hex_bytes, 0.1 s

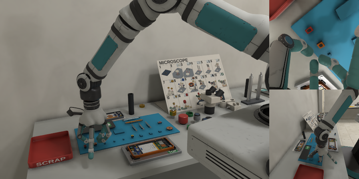R -171 465 786, 0 100 0, 94 0 34, 16, tips 0 -16 133, 112 -37 129, 10 13 133, -10 13 133, -112 -37 129. Base. Camera 501, -1 31 95, 100 4 0

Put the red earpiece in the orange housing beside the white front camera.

83F777834800800800E57800800800800800800800800800800800800800800800800800800
